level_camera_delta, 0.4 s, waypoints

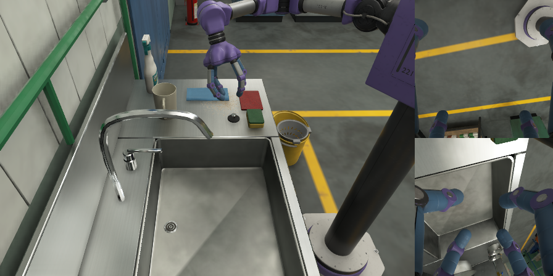R 93 619 922, 28 88 -37, 55 -47 -69, 78, tips 0 -53 179, 44 0 179, 0 44 179, -44 0 179. L 608 482 228, 0 100 0, -58 0 82, 195, tips 0 110 179, 110 0 179, 0 -110 179, -110 0 179. Camera 1674, 1 68 73, 100 -1 0

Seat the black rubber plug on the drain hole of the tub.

R496533515487479500471t500520500i488500500m500488500r512500500 L500500500500500500500
